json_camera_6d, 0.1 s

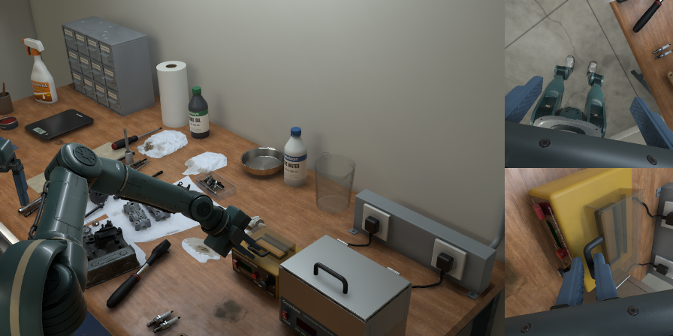R 0 201 1434, 60 56 57, 56 -80 19, 14. L -507 60 1158, 3 86 51, 100 -1 -5, 110. Camera 1016, -3 -86 -51
{"right": {"position": [0.000, 0.201, 1.434], "rotation": [-0.564, -0.209, 0.799, 0.565, -0.803, 0.189], "gripper": 0.014}, "left": {"position": [-0.507, 0.060, 1.158], "rotation": [0.036, -0.509, 0.860, 0.999, -0.006, -0.045], "gripper": 0.110}}

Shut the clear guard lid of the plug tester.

{"right": {"position": [-0.013, 0.182, 1.417], "rotation": [-0.567, -0.215, 0.795, 0.572, -0.797, 0.192], "gripper": 0.030}, "left": {"position": [-0.508, 0.060, 1.157], "rotation": [0.036, -0.510, 0.859, 0.999, -0.006, -0.046], "gripper": 0.110}}
